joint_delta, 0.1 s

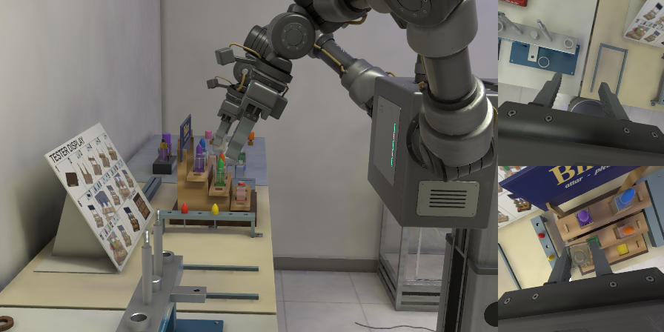R joints 134 38 -121 122 -70 5 -1, 524 -290 229, 37 -6 -93, -17 -99 0, 32. L joints 156 42 -123 130 -69 20 -7, 457 290 332, 42 0 -91, 0 -100 1, 62. Torso joints 713. Base. Camera 416 1228 529, 2 -97 -24, -100 -2 2

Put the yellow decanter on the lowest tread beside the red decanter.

R537616485558481498391468 L500499500499500500500500 B500500500
